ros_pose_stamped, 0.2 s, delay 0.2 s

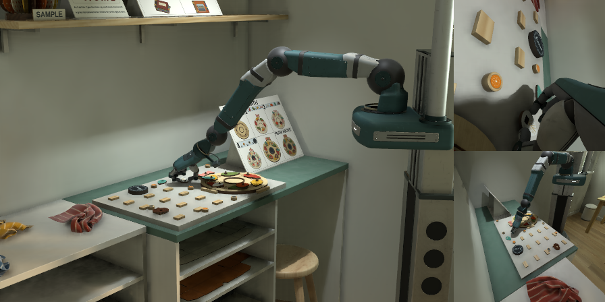R 738 -223 23, 11 -45 -88, 97 25 0, 16, tips 17 25 106, 17 68 108, 7 44 68. Base. Camera 355 1946 676, 10 -97 -24, -99 -10 0
pose: {position: {x: 0.7377, y: -0.2230, z: 0.0235}, orientation: {x: 0.594, y: 0.768, z: -0.148, w: 0.188}}
gripper: {position: 0.0157}
thumb: {thumb_x: 0.0170, thumb_y: 0.0253, thumb_z: 0.1063}
index: {index_x: 0.0171, index_y: 0.0679, index_z: 0.1079}
middle: {middle_x: 0.0065, middle_y: 0.0440, middle_z: 0.0684}
base: {forward: 0.0000, left: 0.0000, turn_left: 0.000}

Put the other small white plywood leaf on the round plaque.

pose: {position: {x: 0.7378, y: -0.2228, z: 0.0414}, orientation: {x: 0.594, y: 0.768, z: -0.149, w: 0.188}}
gripper: {position: 0.0133}
thumb: {thumb_x: 0.0173, thumb_y: 0.0269, thumb_z: 0.1057}
index: {index_x: 0.0171, index_y: 0.0649, index_z: 0.1069}
middle: {middle_x: 0.0066, middle_y: 0.0441, middle_z: 0.0677}
